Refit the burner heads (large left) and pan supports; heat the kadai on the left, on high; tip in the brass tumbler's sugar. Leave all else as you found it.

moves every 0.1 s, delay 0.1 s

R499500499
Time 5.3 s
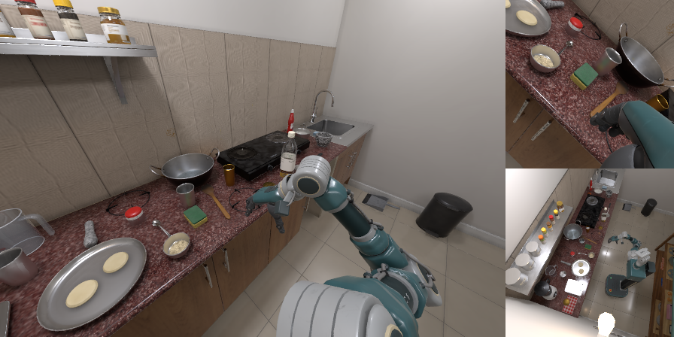C532 R509600339500600500418500557096t515488623i521606624m504606625r487607622l472604602e585603298 E445532

E509500
E531502
E565504
E600506
E628507
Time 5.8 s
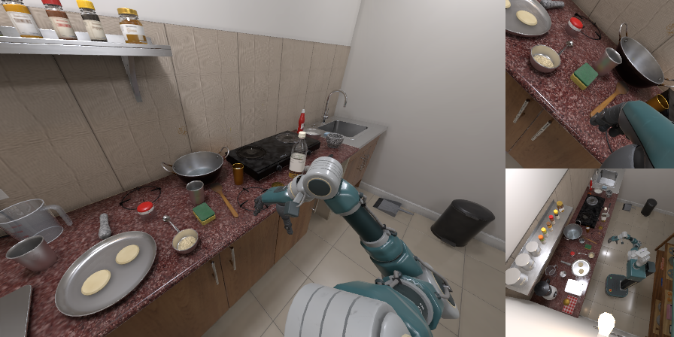C532 R524600337500600500427500568096t515488623i521606624m504606625r487607622l472604602e594603286 E453532

E645508
E648508
E637507
E612506
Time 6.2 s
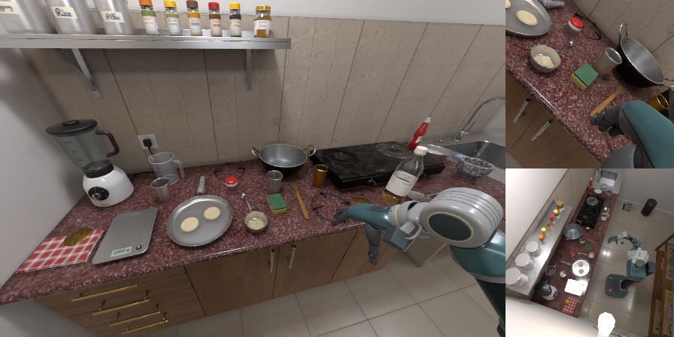C534 R573599313500600500468500595096t515488623i521606624m504606625r487607622l472604602e610603235 E481534

E576504
hold
hold
hold
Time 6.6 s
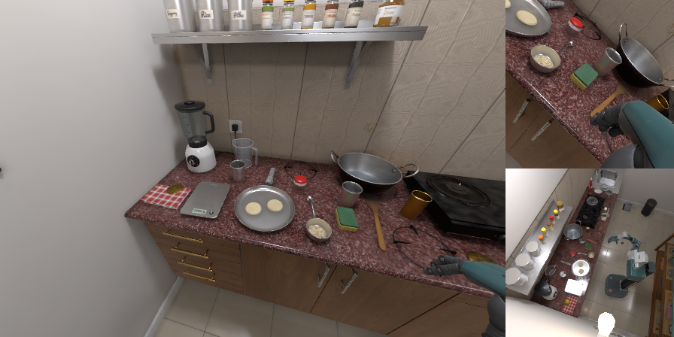C535 R599599279500600500507500600096t515488623i521606624m504606625r487607622l472604602e604602193 E504535

hold
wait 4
R498499502501499500500
R497499505502498500500
R495499509503497499500
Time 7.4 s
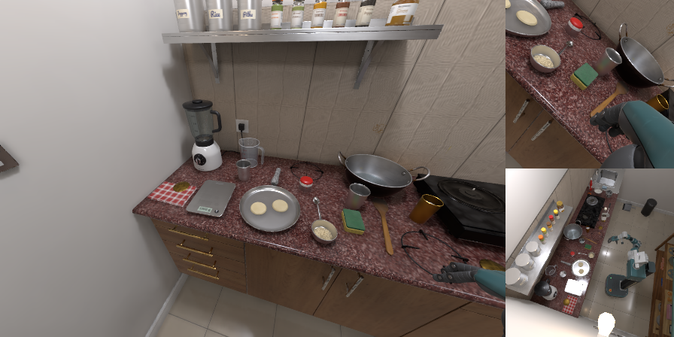C535 R600599277500600500508500600096t515488623i521606624m504606625r487607622l472604602e603602191 E505535

R493499513504496499500
R491499516505495499500
R489498519506494499500e502506510
R486497522508493499500e501507513
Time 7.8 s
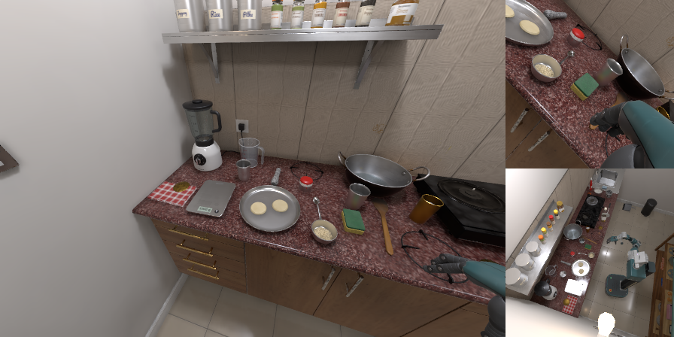C535 R598599282501600505503495600096t515488623i521606624m504606625r487607622l472604602e604602193 E505535

R484496526509491499500e502507514
R482495528510490499500e503506514
R479494530512489499500e503506515
R476492531513489498500e503507517
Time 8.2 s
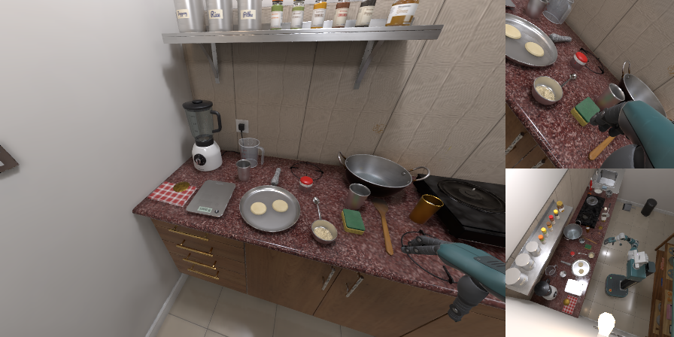C535 R592598292501599517491483598096t515488623i521606624m504606625r487607622l472604602e605604198 E505535

R473490532514488497500e503506519
R471488532515487497500e503505520
R469487532516486496500e503505520
R468485532517486494500e503504522
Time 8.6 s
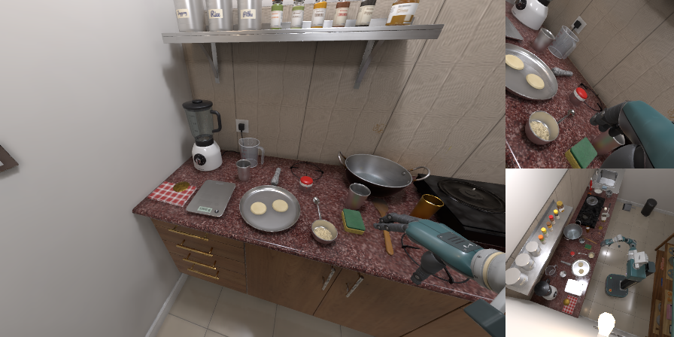C535 R582594306500594535474466591096t515488623i521606624m504606625r487607622l472604602e608606206 E505535

R469485532518486491500e503503523
R471485531519487487500e503502523
R474485531521487482500e504501524
R478485531522488476500e504499525
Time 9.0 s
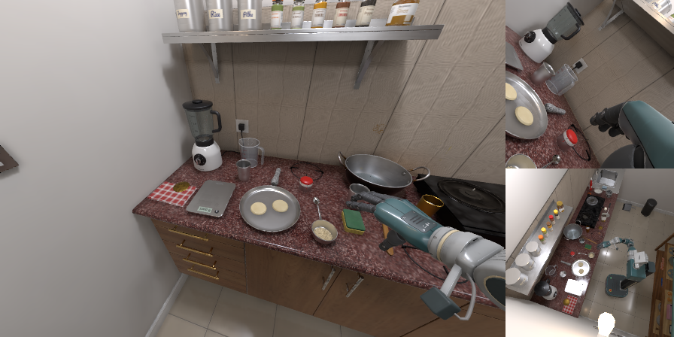C535 R571588320502583556453451574096t515488623i521606624m504606625r487607622l472604602e610606216 E505535

R482485531523489469500e505497525
R486484531525491463500e504495525
R487482530526492458500e505493524
R487480528527493454500e505491523
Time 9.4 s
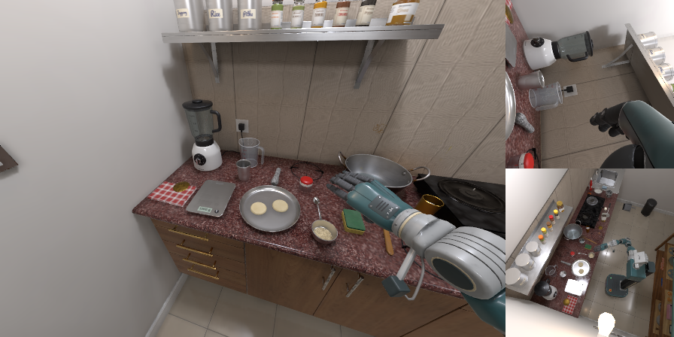C535 R564581333520557580424458549096t515488623i521606624m504606625r487607622l472604602e612604227 E505535

R485476525528494451500e506488522
R483474523530495449500
R481470520532496446500
R478467516535497444500
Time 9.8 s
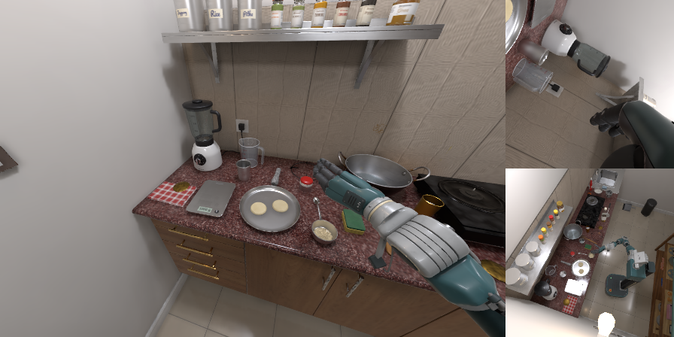C535 R558568346532495594406508533096t515488623i521606624m504606625r487607622l472604602e615599239 E505535

R474465512537499444500e504485520
R470466508538500445500e503486520
R466469504538501446500e501486521
R462475500538502446500e500487520
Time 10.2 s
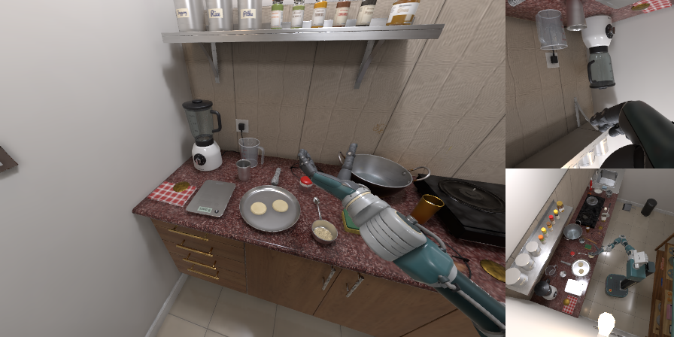C535 R546552350502434575431554548096t515488623i521606624m504606625r487607622l472604602e615594248 E505535

R457482496539502446500e500487520
R452491492540501446500e500487519
R449501488540499446500e500484518
R447513483540496445500
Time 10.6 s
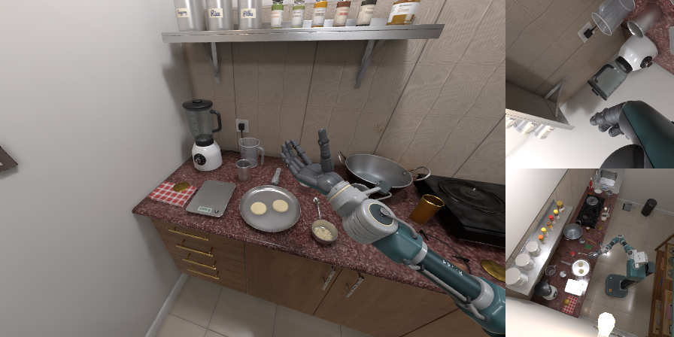C535 R530546347453421539470556577096t515488623i521606624m504606625r487607622l472604602e615590255 E505535

R447526477539493445500
R450540472537489444500
R458550468534484444500
R471556467528481447500
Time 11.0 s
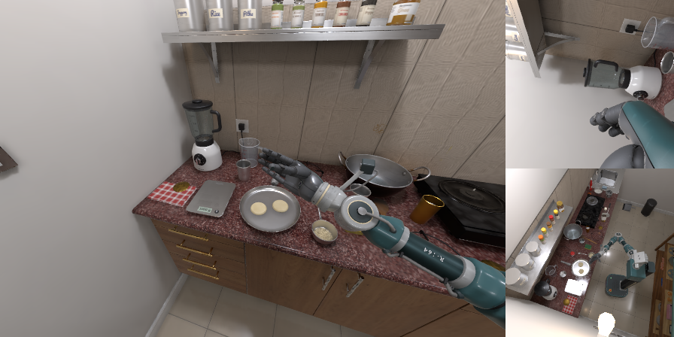C535 R507559337405468498491520597096t515488623i521606624m504606625r487607622l472604602e615582261 E505535

R485556469521482451500
R497551475514484456500
R507543482509487460500
R514536489506491463500e500477507
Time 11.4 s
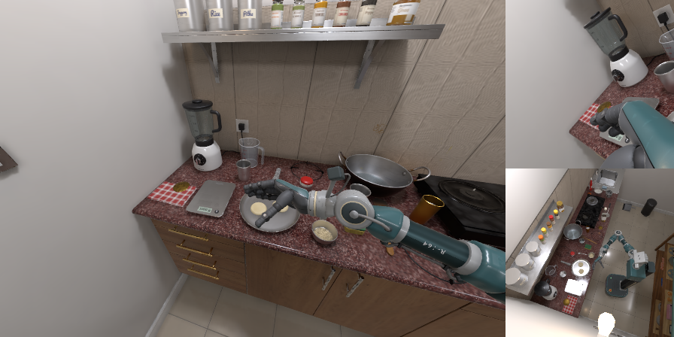C535 R502586324415544472470502595096t515488623i521606624m504606625r487607622l472604602e616571265 E505535

R520528496505496465500e501474506
R524520502505500467500e500475506
R527513508505503470500e497479507
R529507512505506472500e497481507
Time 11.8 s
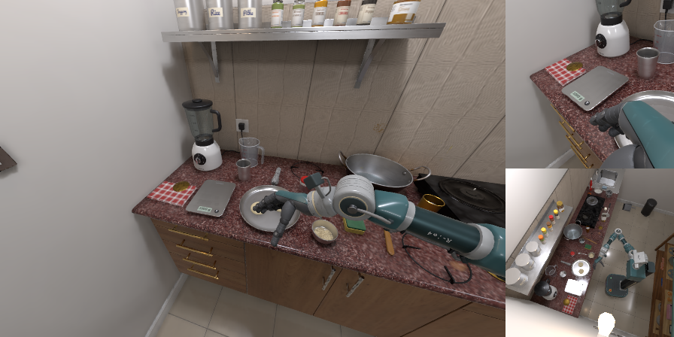C535 R511597322442576472467510594096t515488623i521606624m504606625r487607622l472604602e616562267 E505535

R529502514506508475500e497480505
R529497515506509477500e498481504
R528493514507509480500e497483503
R526491514507509482500e498485502
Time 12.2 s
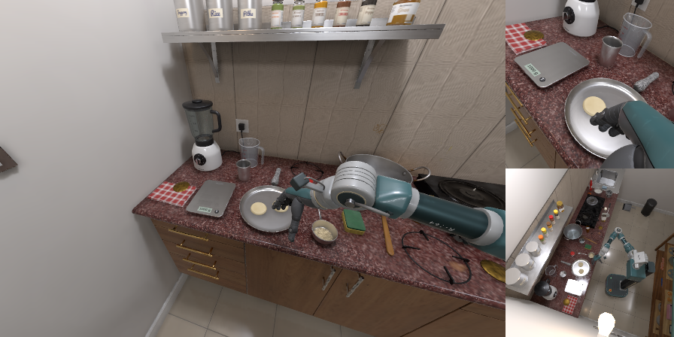C535 R524599329470594483481512597096t515488623i521606624m504606625r487607622l472604602e615555269 E505535

R523490512506509485500e499487501
R521489510506509487500e498488501
R517489508505508489500e500490500
R514490506505506491500e499493500
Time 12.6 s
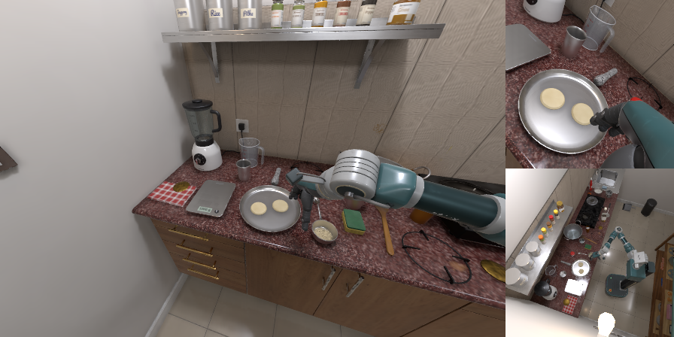C535 R536595335490599494495506600096t515488623i521606624m504606625r487607622l472604602e614549270 E505535

R510492505504505494500e498493500
R506495503502503496500e500495499
R503497501
R500498499501500499500
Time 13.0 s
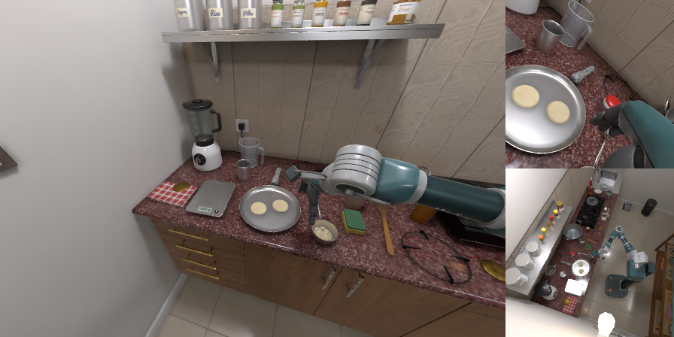C535 R541592337499600499503501600096t515488623i521606624m504606625r487607622l472604602e613546270 E505535

R499499499
hold
hold
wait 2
R498499498
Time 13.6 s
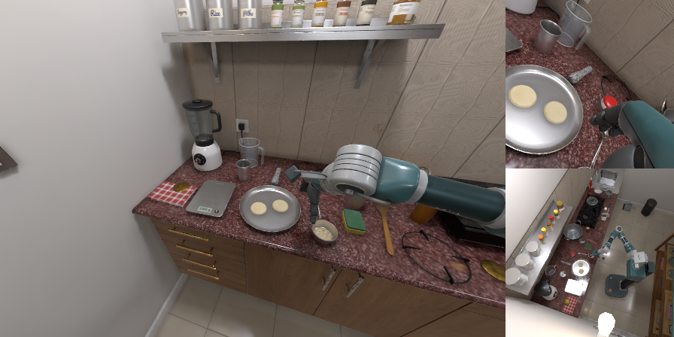C535 R542592337500600500503500600096t515488623i521606624m504606625r487607622l472604602e613546270 E505535

R497499498
hold
hold
hold
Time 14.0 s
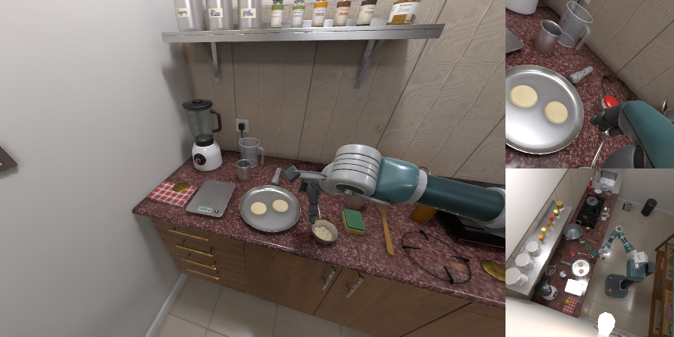C535 R541592337500600500503500600096t515488623i521606624m504606625r487607622l472604602e613546271 E505535

B502501502
R499500498 B509505512
R499500499 B521511527
B533519544
B542525556
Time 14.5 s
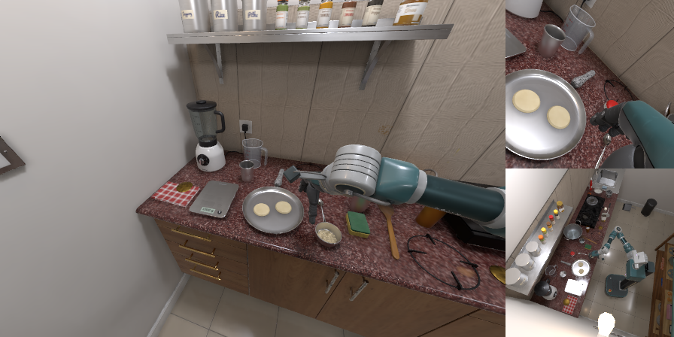C535 R541592338499600501503499600096t515488623i521606624m504606625r487607622l472604602e612546273 E505535

B547528563
B547528564
B544526559
B536522550
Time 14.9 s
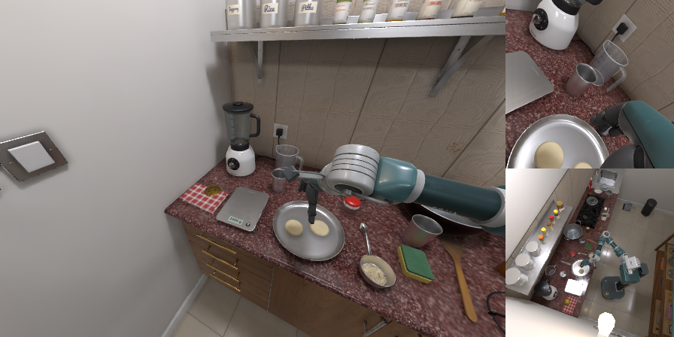C535 R541592337500600500503500600096t515488623i521606624m504606625r487607622l472604602e613546270 E505535

B526515536
B514508519
hold
hold
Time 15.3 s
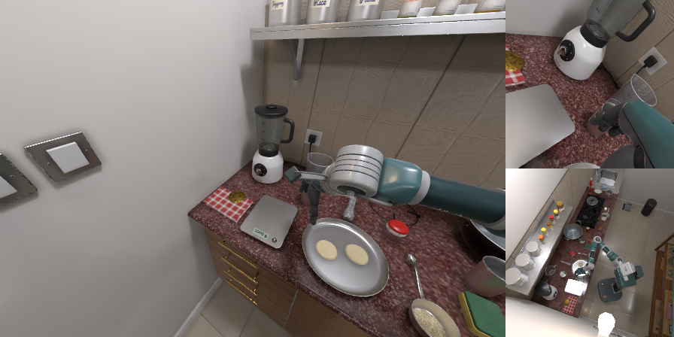C535 R542592336500600500503500600096t515488623i521606624m504606625r487607622l472604602e614546268 E505535

hold
hold
hold
hold
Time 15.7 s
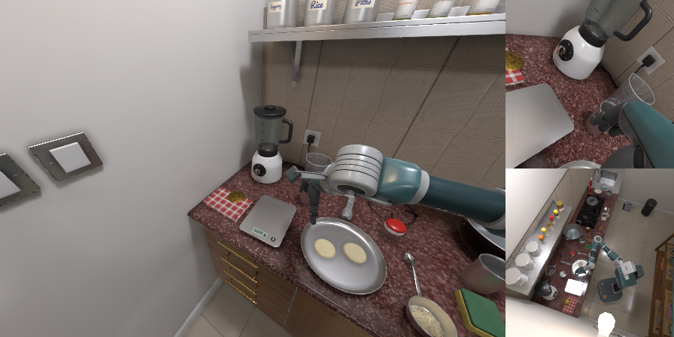C535 R541592337500600500503500600096t515488623i521606624m504606625r487607622l472604602e613546271 E505535

hold
hold
hold
Ri499500500m500491500r500498500
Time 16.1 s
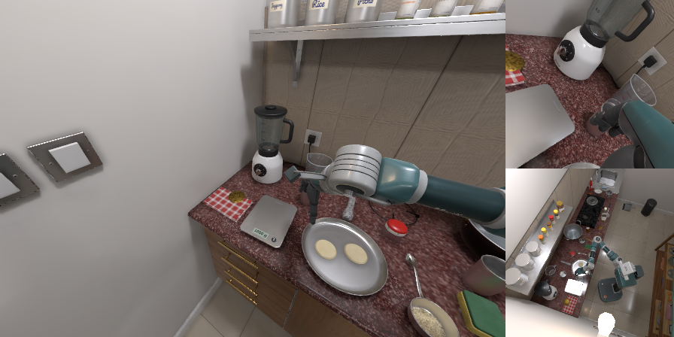C535 R541592337500600500503500600096t515488623i521606624m504606625r487607622l472604602e613546270 E505535

Ri497500500m500470494r500475500l501490505
Ri495500500m501448474r501445484l504460505
Ri495500500m502451454r502442458l507438483
Rm502472458r502464447l506450456
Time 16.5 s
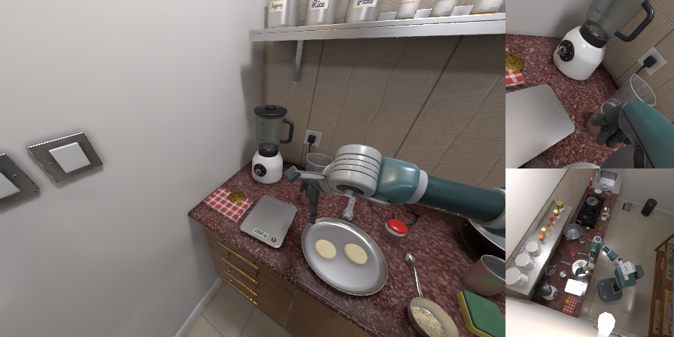C535 R541592337500600500503500600080t515488623i517605624m505561608r488562613l475575609e613546270 E505535

Rr501489464l503478457
Rr501499486l500499478
Rr500501497l500500494
Rr500500498l501500498
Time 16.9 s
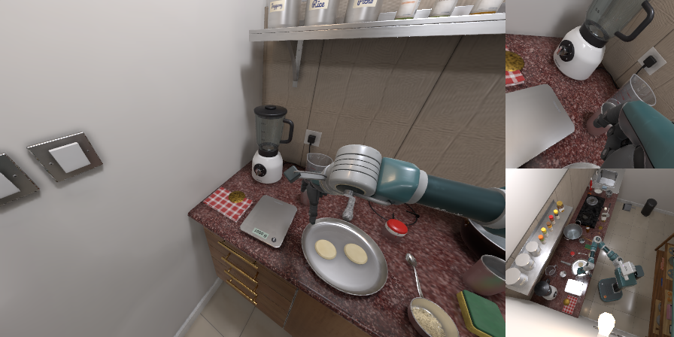C535 R541592337500600500503500600072t515488623i515605624m506544575r490540568l479539564e613546270 E505535

R498500500t500501500i500496501l501500496
R492501506i500495502l500501497
R483503516t500504501i500497501
R472505527500499500500
R465506534
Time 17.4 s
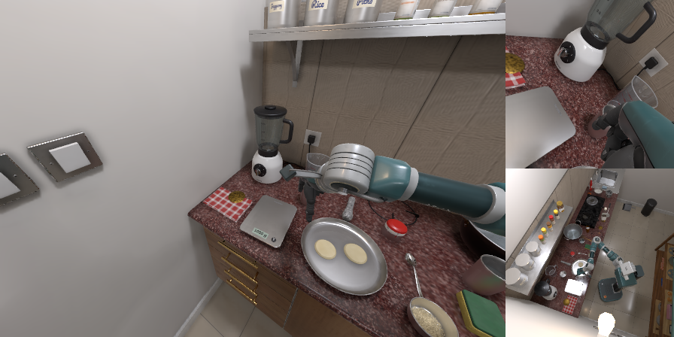C535 R538592340500600500503500600068t515489623i515601625m506544575r490540566l479539560e611546274 E505535

R461507538500499500500
R461507538
R461507538501499500500
R461507538501499500500
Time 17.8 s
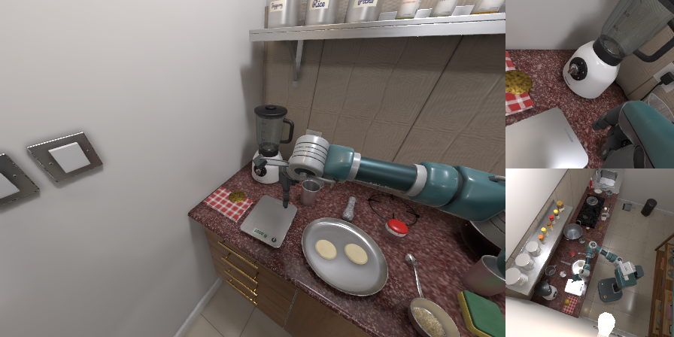C535 R524595355500600499501501600065t515492624i515601625m506544575r490540566l478539560e598546289 E505535

R461507538
R461507538501499500500
R461507538
R461507539501499500500
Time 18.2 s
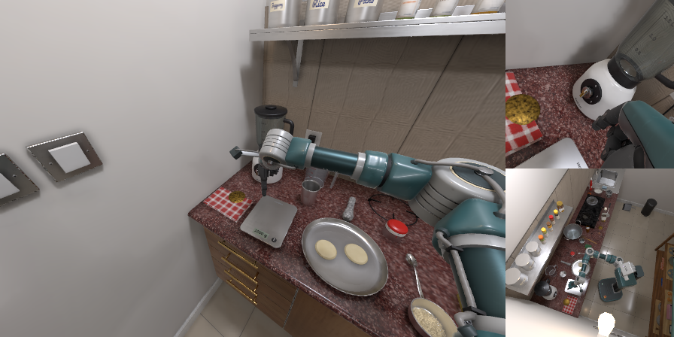C535 R509599370500600499500501600065t515492624i515601625m506544575r490540566l478539560e581547302 E505535

R462508539
R462509539501499500500
R464515537501499500500
R467525533
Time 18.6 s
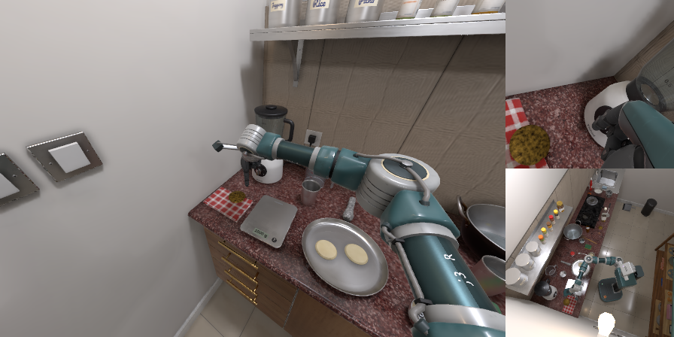C535 R494602386500600499499501600065t515492624i515601625m506544575r490540566l478539560e561550309 E505535

R474535526501499500500
R482540519
R490537511
R495528506
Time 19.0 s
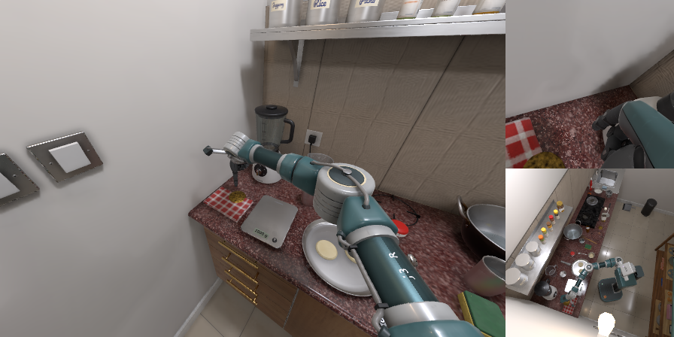C535 R484615397500600499497501600065t515492624i515601625m506544575r490540566l478539560e543558312 E505535

R498516502
hold
hold
hold
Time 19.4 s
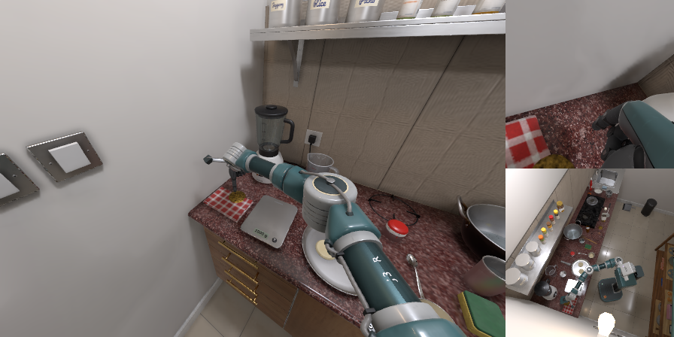C535 R482623399500600500497500600065t515492624i515601625m506544575r490540566l478539560e539563312 E505535

hold
hold
R500499498
R501499498
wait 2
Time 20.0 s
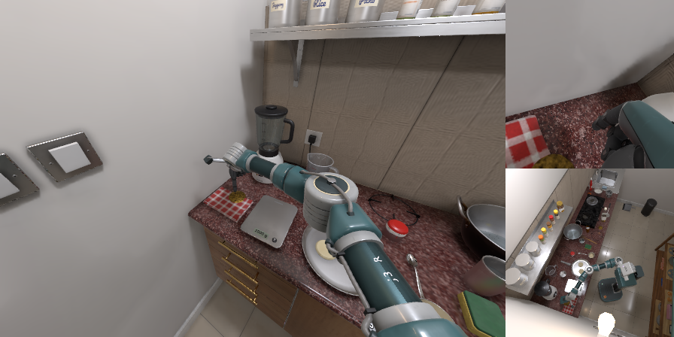C535 R483623399500600500497500600065t515492624i515601625m506544575r490540566l478539560e540563312 E505535

hold
R500513494500502500500e499512500
R501527490500504500500e503520498
R502538488501505500500e503525498
R502537491501505500500
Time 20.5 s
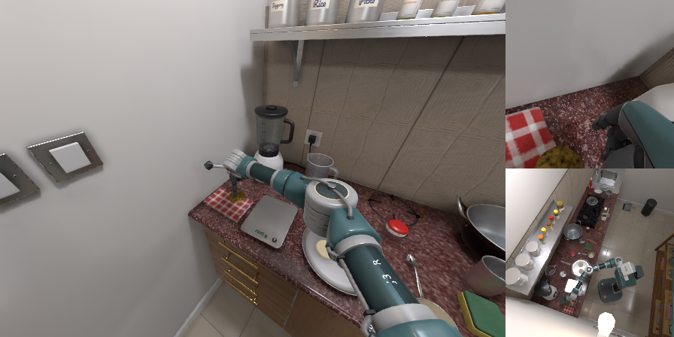C535 R483631396500600500501500600065t515492624i515601625m506544575r490540566l478539560e541569312 E505535

R500530494
R499523497
R499515499
R500512499
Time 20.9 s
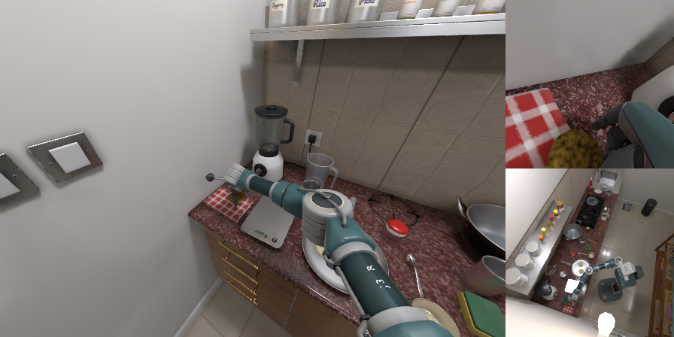C535 R483641395500600501504499600065t515492624i515601625m506544575r490540566l478539560e540573311 E505535

Re497508498
R500503498
hold
hold
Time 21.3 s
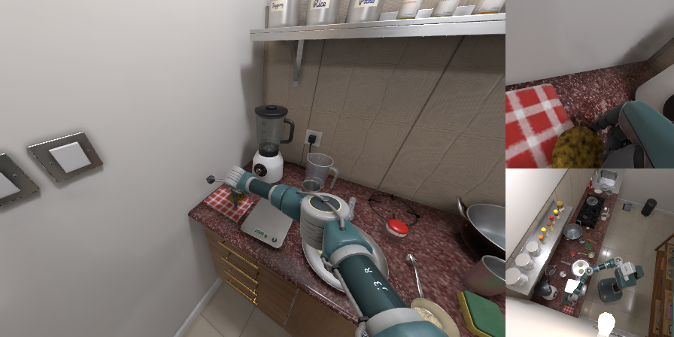C535 R483643395500600500504500600066t515492624i515601625m506544575r490540566l478539560e539576311 E505535

R500501499
R500500499t499501500
Rt499506500i500494500
hold
Rt500507500i500494500
R500500499t500508501i500494500
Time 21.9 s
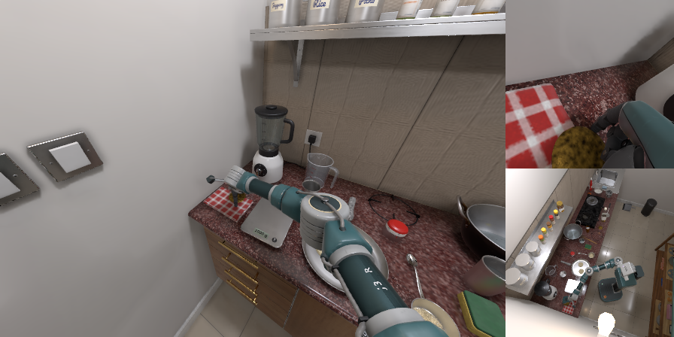C535 R483643395500600500504500600061t515494624i515596625m506544575r490540566l478539560e539576311 E505535

Rt500508501i500499501
Rt500508500i500501500
Rt500508501
Rt500508501
Rt500508501
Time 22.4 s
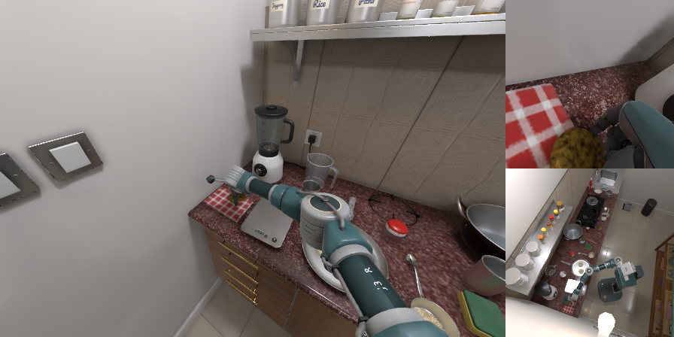C535 R483643395500600500504500600055t515499624i515595625m506544575r490540566l478539560e539576311 E505535

Rt500507500
hold
Rt500506500
Rt500507500
Rt500508500
Rt500504501i500497501
Rt500510501i500490501m500500498r500500499l501500499
Rt501517500i501483501m500500497r500500497l501500497
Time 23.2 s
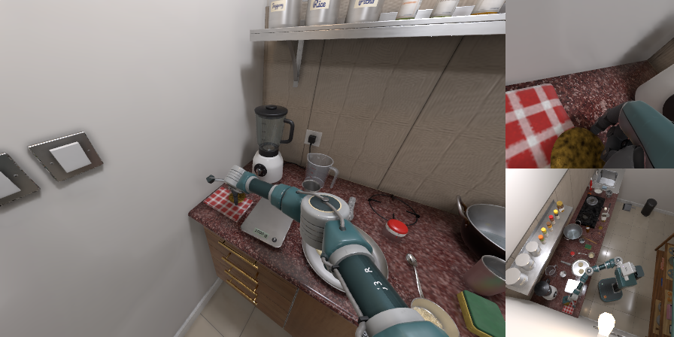C535 R483643395500600500504500600050t515503624i515592626m506544574r490540566l479539560e539576311 E505535

Rt501523499i501481500m500500497
Rm500500497r500500497l501500497
R500503499m500500497r500500497
Rm500500497l500500498
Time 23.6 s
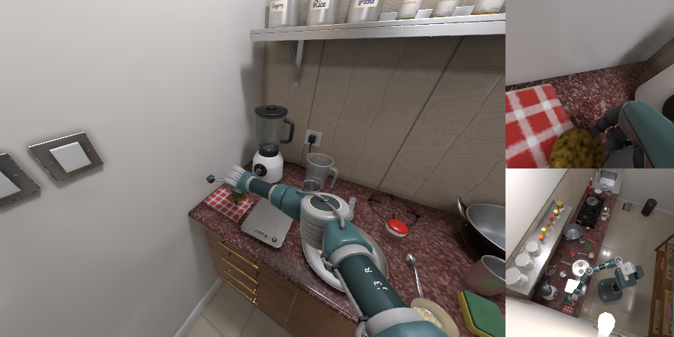C535 R483643395500600500504500600048t515504624i515590626m506544570r490540562l479539556e539576311 E505535

Rm500500497r500500497l500500498
Rm500500497l500500498
Rm500500497r500501497l500501498
hold
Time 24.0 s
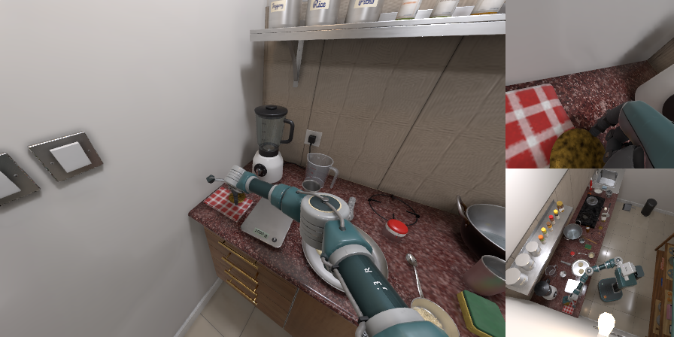C535 R483643395500600500504500600048t515504624i515590626m506544567r490540559l479539554e539576311 E505535

Rm500500497l500501498
R500500499
R500496499m500501498r500501499l500501499
R500491499
R499487499
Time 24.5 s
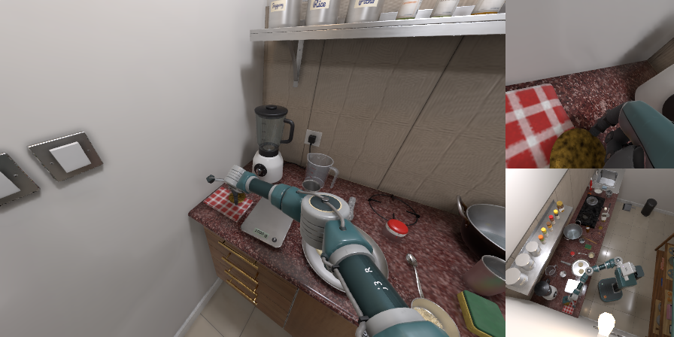C535 R483642395500600500504500600048t515505624i515591626m506545563r490541557l478541552e540575311 E505535

R499488498i501481500r500501499l500501499
hold
hold
hold
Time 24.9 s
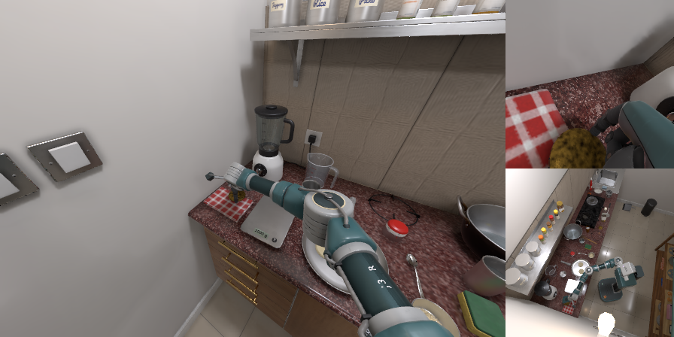C535 R483639395500600501504499600048t515505624i515591626m506545563r490542556l478542551e541573311 E505535

R500483498
R501466497
R502448497501501500500
R502443496
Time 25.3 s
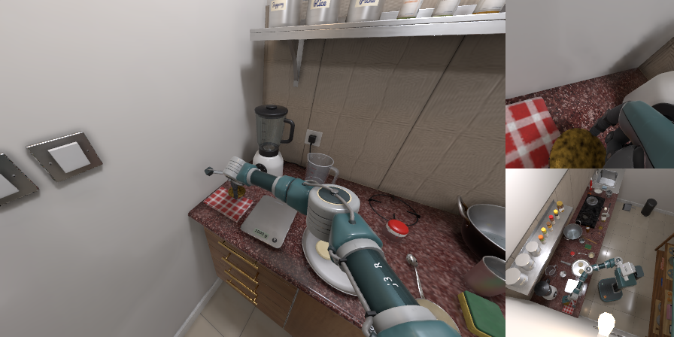C535 R484628394500600501504499600048t515505624i515591626m506545563r490542556l478542551e544568312 E505535

R502438497
R503439496
R510441493499501499500
R518446487499502500500
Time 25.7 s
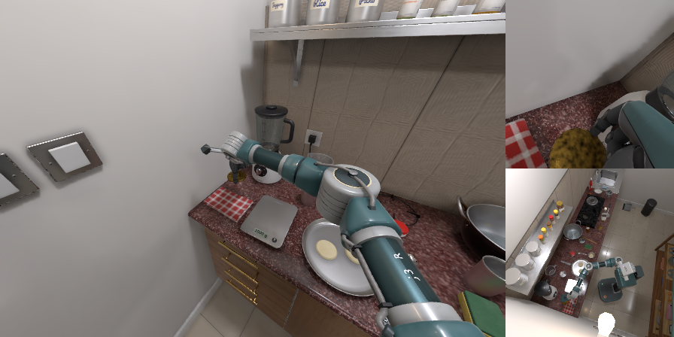C535 R486604393500600501505499600048t515505624i515591626m506545563r490542556l478542551e548555312 E505535

R532460480500503500500e536485495
R544476474500505500500e548491491
R552490471499505500500e554497487
R553496471499505500500
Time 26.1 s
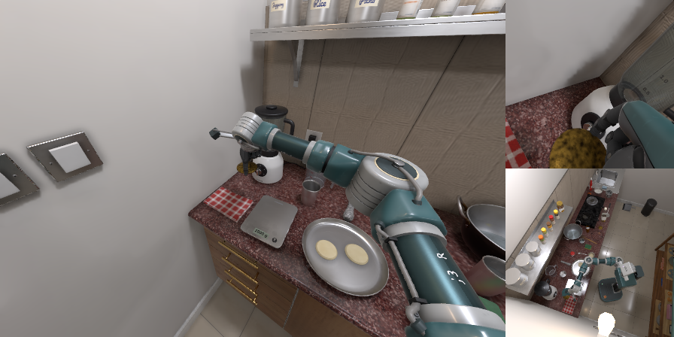C535 R502593385500600501511499599048t515505624i515591626m506545563r490542556l478542551e566549308 E505535

R553500470499505500500
R552501470499505500500
R550501471499505500500
R547500473500505500500
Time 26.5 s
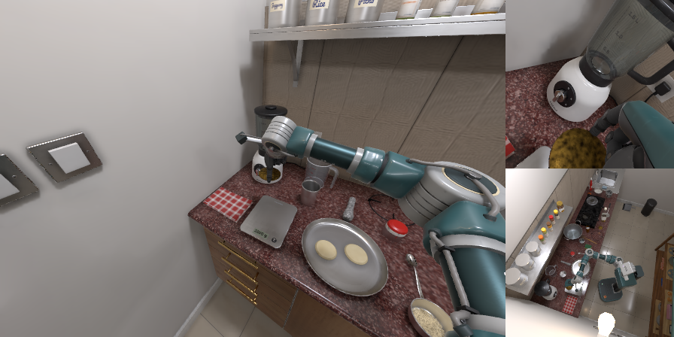C535 R520593375500600501517499599048t515505624i515591626m506545563r490542556l478542551e582550301 E505535

R537500478500504499500
R526500484
R512500492
R503499497499501500500
